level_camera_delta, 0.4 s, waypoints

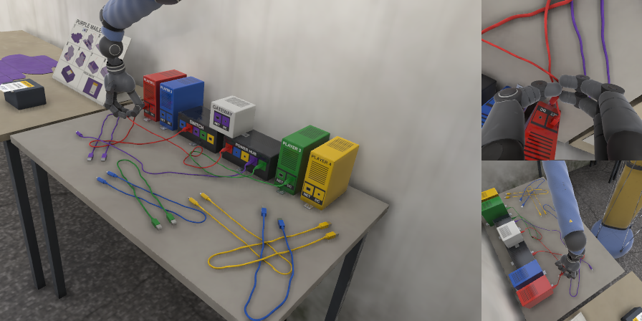R -356 619 1338, 13 98 13, -96 10 25, 0, tips 0 -11 158, 15 4 159, -15 7 160. Base. Camera 673, 5 50 87, 99 -11 0

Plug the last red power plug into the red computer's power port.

R503505504501500500500t500503498i500499499m500497498 B500500500
